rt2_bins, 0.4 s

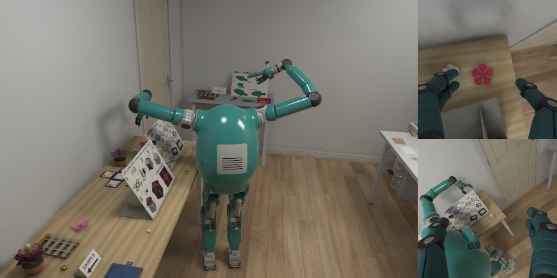R 273 -234 553, 43 76 -50, 66 -64 -40, 126, tips 0 -75 146, 12 74 147, -12 74 147. L 460 548 207, 29 20 -94, 82 -55 13, 96, tips 0 57 146, 12 -56 147, -12 -56 147. Base. Camera -1773 354 1068, 90 -12 -42, -13 -99 1

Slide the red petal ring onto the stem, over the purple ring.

0 128 128 128 128 128 128 0 128 128 128 128 128 128 128 128 128 130 124 66 125 148 93 60 128 128 128 128 128 128 128 128 128 128 128 128
